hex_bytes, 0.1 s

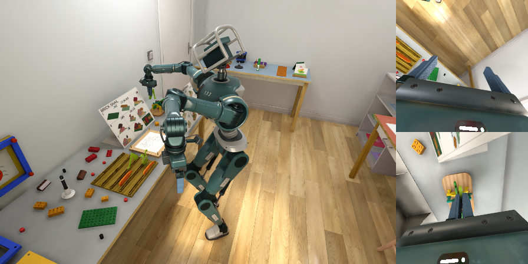R -369 758 1707, 0 100 -1, -94 0 33, 5. L -59 569 577, 0 100 0, 27 0 -96, 110. Base. Camera 932, 2 55 84, 100 -3 0

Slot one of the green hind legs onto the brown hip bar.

800800800800800800FFF8008008008008008000007E87E3800
